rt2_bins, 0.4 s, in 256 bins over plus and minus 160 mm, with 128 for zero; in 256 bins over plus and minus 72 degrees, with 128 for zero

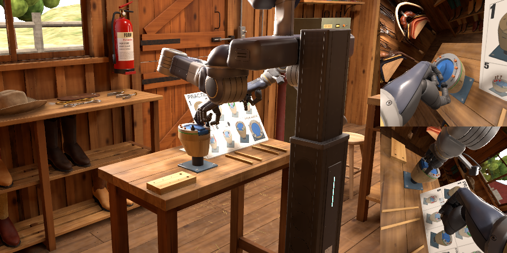R 370 -245 1018, 25 0 -97, 63 76 16, 0, tips 21 44 80, 17 48 125, 7 44 74, -10 40 66, -22 39 60. L 405 -41 966, 0 0 -100, -59 -81 0, 12, tips 17 -28 107, 17 -66 108, 7 -44 74, -10 -40 66, -22 -39 59. Base. Camera -748 1137 1394, 71 -66 -25, -69 -73 -1

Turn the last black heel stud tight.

0 128 128 128 128 128 128 255 128 128 128 128 128 128 128 128 128 128 128 128 128 128 128 128 128 128 128 128 128 236 128 125 128 129 130 128 128 128 128 128 128 128 128 128 128 128 128 128
